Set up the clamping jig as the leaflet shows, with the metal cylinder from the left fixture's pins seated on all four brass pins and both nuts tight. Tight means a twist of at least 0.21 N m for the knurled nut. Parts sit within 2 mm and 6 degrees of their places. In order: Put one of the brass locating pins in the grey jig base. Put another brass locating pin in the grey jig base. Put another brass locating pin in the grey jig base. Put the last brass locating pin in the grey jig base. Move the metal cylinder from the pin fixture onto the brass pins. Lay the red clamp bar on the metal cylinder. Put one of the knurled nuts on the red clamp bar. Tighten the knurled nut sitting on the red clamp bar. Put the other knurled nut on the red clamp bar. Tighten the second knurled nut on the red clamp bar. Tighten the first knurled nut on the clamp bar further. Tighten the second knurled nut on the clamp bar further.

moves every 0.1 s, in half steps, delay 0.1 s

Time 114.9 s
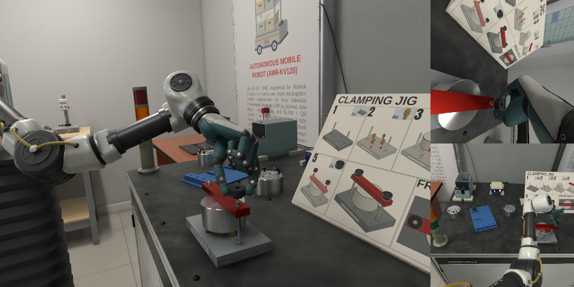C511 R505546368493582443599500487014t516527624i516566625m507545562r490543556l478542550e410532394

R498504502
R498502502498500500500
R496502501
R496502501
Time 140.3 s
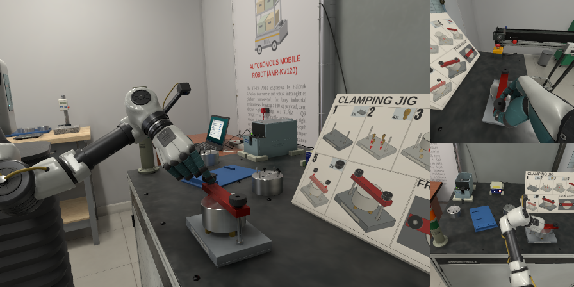C511 R491549398555582514523502403016t515525624i515567625m506545563r490542556l478542551e392546390

R498496502
Rt500498500i500502500m500499505r500498503l500499501
Ri500502500m500499506r500498506l501498505
R498496502497494504500m500500506r500498506l500498504
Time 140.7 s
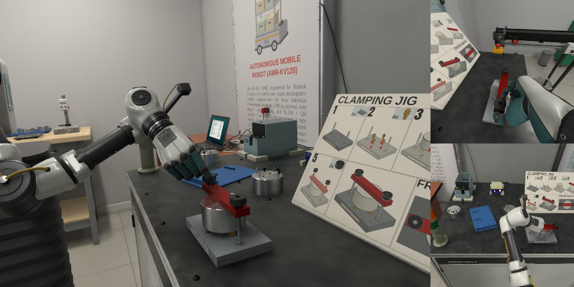C511 R491549398555582514523502403021t515521624i515571625m506544564r490542557l478542551e392546390

R500496502492484513500m500500506r500500503l501499506
R502494500486476518500m500500505r500500502
R504492501484472519500r500500502l501499503
R504492503484470519500i499501500m500500502r500500502l500500502
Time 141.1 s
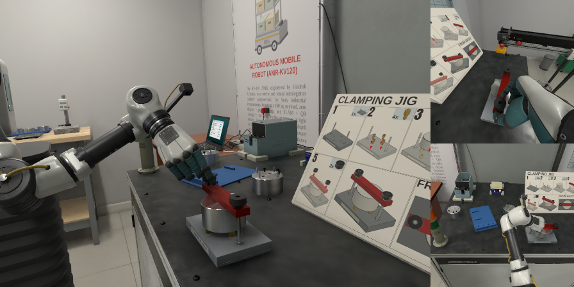C511 R491549398548587515531500405022t515521624i515572625m506543572r490540563l479540558e393544389

R502494502484470521500r500500502l500500501
R502494502484472521500r500500502
R502494502484472521500
R503494505486472522500
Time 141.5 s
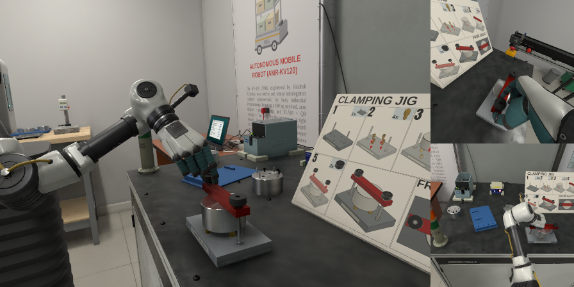C511 R492549398532594514550496413023t515521624i515573625m506543574r490540565l479539559e396542388

R503494505486472520500
R501494504486472520500
R502496502484472519500
R502494502484472521500
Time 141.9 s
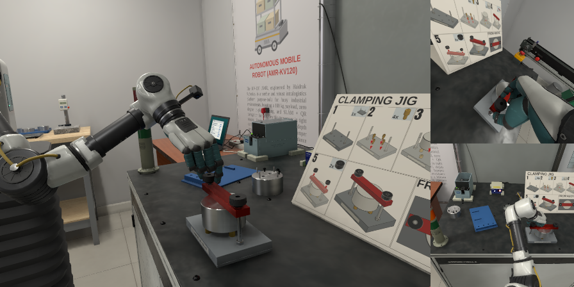C511 R492549399516598509566497425023t515521624i515573625m506543574r490540566l479539559e400540391

R501496504484472521500
R506494501487476516500
R513496494
R522496492
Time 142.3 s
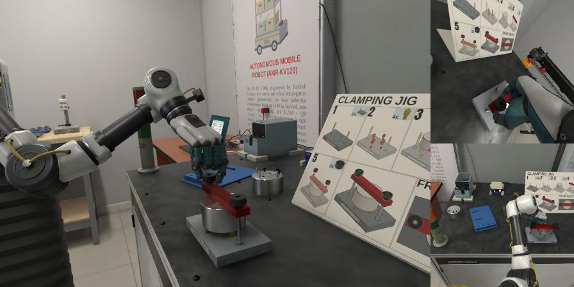C511 R492548399501600501579500439023t515521624i515573625m506543574r490540566l479539559e404539395

R526496501500500500500
R532498504
R537498497t502508500
R533498478t502511499
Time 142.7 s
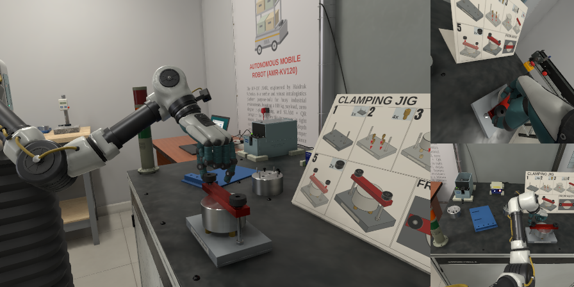C511 R497548398499600500580501440031t514512625i515573625m506543574r490540566l479539559e407537399

R520496461t500513499
R495496452t497512499
R467494459t494507499
R450496483t493501500
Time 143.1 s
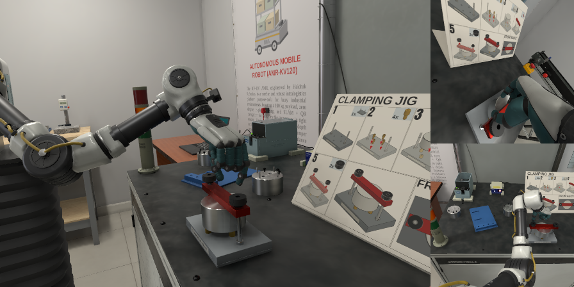C511 R502549393499600500580500440018t520525624i515573625m506543574r490540566l479539559e409534398

R451496513t496497500
R467496535t498495501
R490498545t500494501
R511498541t503493501
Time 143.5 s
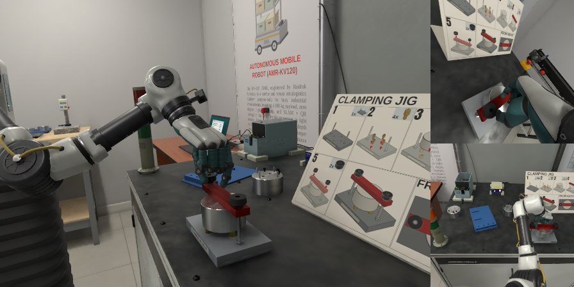C511 R493549392500600499580500440017t511527623i515573625m506543574r490540566l479539559e403536390

R526498533t507494501
R537498517t510499500
R541498500t511504500
R535498478t507509500
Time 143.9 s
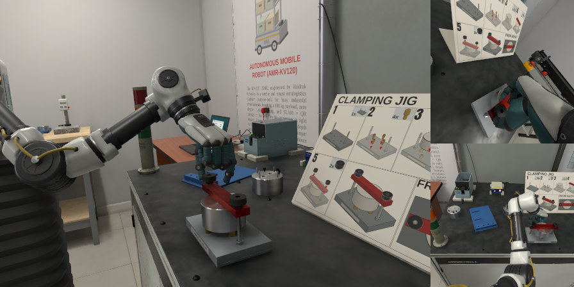C511 R497549398499600500580500440032t512512625i515573625m506543574r490540566l479539559e407538399

R520496459t503510499
R494496454t499509499
R469494460t496507499
R453496481t494502500
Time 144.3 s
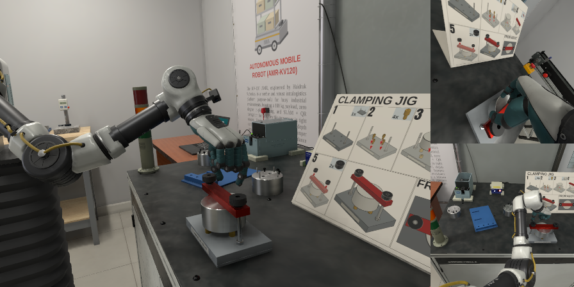C511 R502549393500600500580500440021t524522624i515573625m506543574r490540566l479539559e409535397

R450498509t492496501
R463500534t492491502
R485500548t495487503
R508500546t499487502
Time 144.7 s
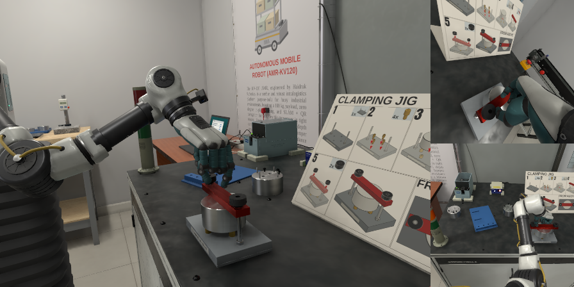C511 R493549393500600500580500440015t511529623i515573625m506543574r490540566l479539559e404537392

R526498535t505489502
R537498517t508495501
R541498498t509501500
R533498478t507507500
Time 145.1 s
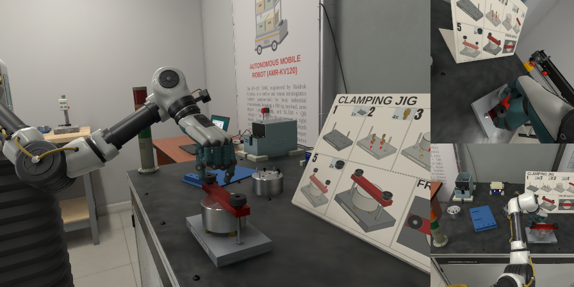C511 R497549398500600500580500440033t510511625i515573625m506543574r490540566l479539559e407538399

R518496461t504511499
R494496454t500512499
R469496458t496510499
R453496479t493506500
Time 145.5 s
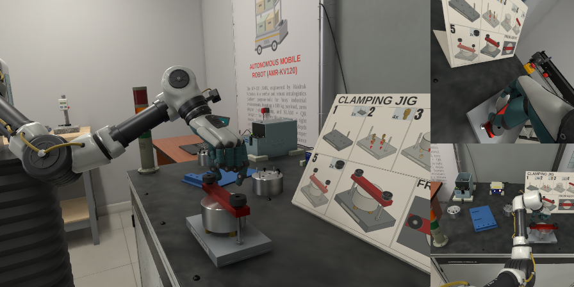C511 R502549393500600500580500440025t525518624i515573625m506543574r490540566l479539559e409535398

R448498506t491498501
R461500533t491493501
R485500548t494489501
R509500549t497488501
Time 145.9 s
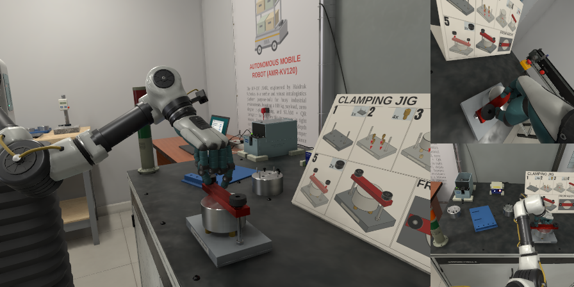C511 R494549391500600500580500440014t514530623i515573625m506543574r490540566l479539559e403536390

R526498537t503490502
R535498517t508496501
R541498498t510502501
R535498478t509508500
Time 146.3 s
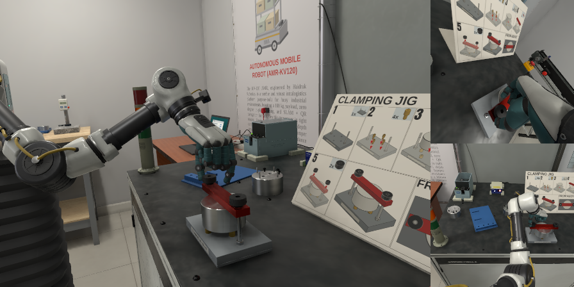C511 R497549398499600500580500440033t508511624i515573625m506543574r490540566l479539559e407538399

R518498461t505512500
R495496452t501514499
R469496458t496511499
R453496479t494506500
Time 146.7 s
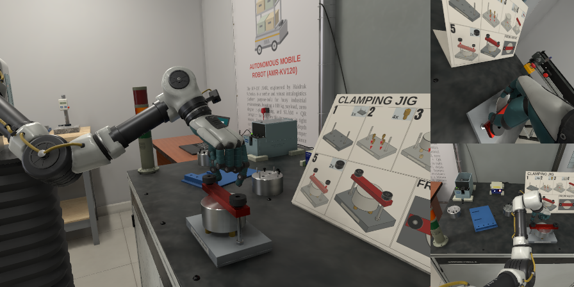C511 R501549392500600500580500440021t525523624i515573625m506543574r490540566l479539559e407535394

R448498508t491499501
R461498533t492493501
R485500548t494489501
R499498549t499488501
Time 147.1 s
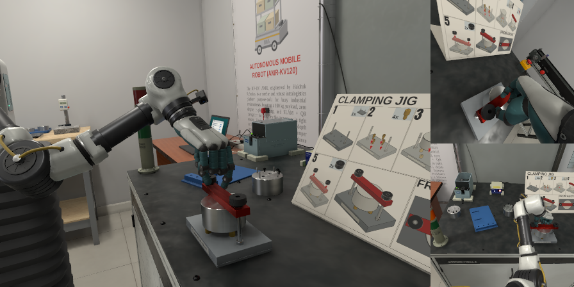C511 R493549393500600500580500440014t511530623i515573625m506543574r490540566l479539559e403537392

R500498543t504489502
R498498530t508494501
R497498514t505499501
Rt503503500
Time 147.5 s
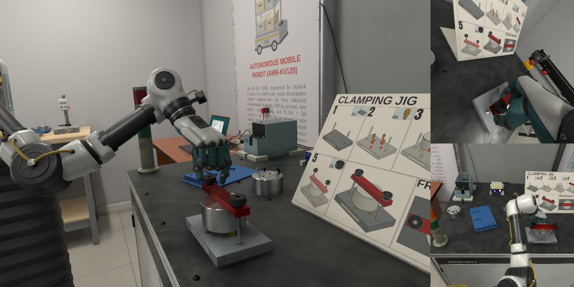C511 R494549400500600500580500440026t512517625i515573625m506543574r490540566l479539559e405539397

hold
hold
hold
hold
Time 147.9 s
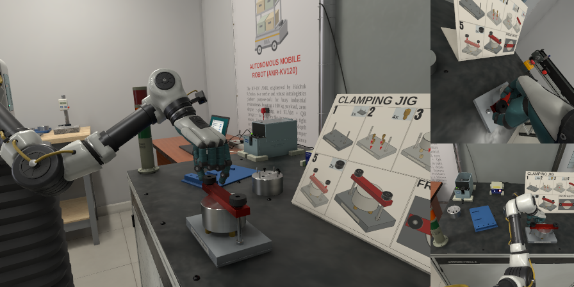C511 R494549400500600500580500440024t515520625i515573625m506543574r490540566l479539559e405539397

R500496492
R505496483
R516496489
R526496501
R535496500t499505499
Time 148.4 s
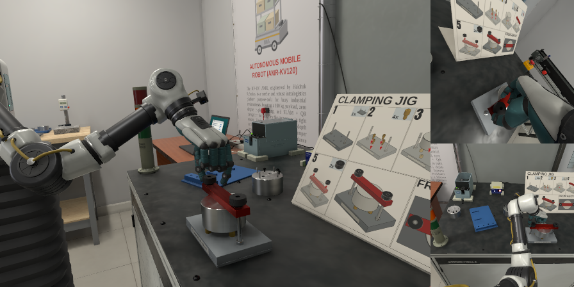C511 R495549398500600500580500440028t516516625i515573625m506543574r490540566l479539559e405538397

R537498489t500509499
R526496468500502498500t500512499
R508496455t497513499
R480496454t495510499
